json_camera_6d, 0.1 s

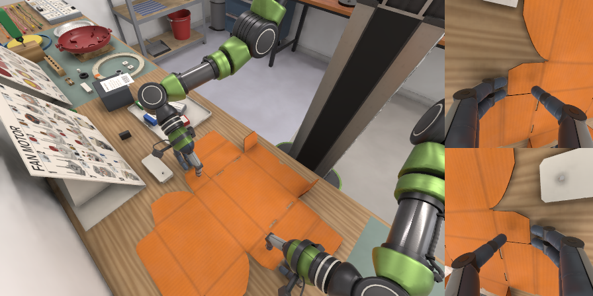R -93 63 652, 21 75 63, -64 -38 66, 39, tips 0 -29 145, 12 28 147, -12 27 146. L 137 265 505, -21 38 90, -64 -75 16, 40, tips 0 29 145, 12 -28 147, -12 -28 147. Base. Camera 1391, 1 -59 -80
{"right": {"position": [-0.093, 0.063, 0.652], "rotation": [-0.738, 0.542, -0.402, -0.643, -0.382, 0.664], "gripper": 0.039, "thumb": [0.000, -0.029, 0.145], "index": [0.012, 0.028, 0.147], "middle": [-0.012, 0.027, 0.146]}, "left": {"position": [0.137, 0.265, 0.505], "rotation": [-0.737, 0.543, -0.403, -0.641, -0.750, 0.163], "gripper": 0.040, "thumb": [0.000, 0.029, 0.145], "index": [0.012, -0.028, 0.147], "middle": [-0.012, -0.028, 0.147]}, "base": [0.000, 0.000, 0.000]}

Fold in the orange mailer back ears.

{"right": {"position": [-0.089, 0.073, 0.654], "rotation": [-0.732, 0.545, -0.408, -0.648, -0.371, 0.665], "gripper": 0.039, "thumb": [0.000, -0.029, 0.145], "index": [0.012, 0.028, 0.147], "middle": [-0.012, 0.028, 0.146]}, "left": {"position": [0.131, 0.266, 0.513], "rotation": [-0.737, 0.540, -0.406, -0.638, -0.755, 0.152], "gripper": 0.040, "thumb": [0.000, 0.029, 0.145], "index": [0.012, -0.028, 0.147], "middle": [-0.012, -0.028, 0.147]}, "base": [0.000, 0.000, 0.000]}
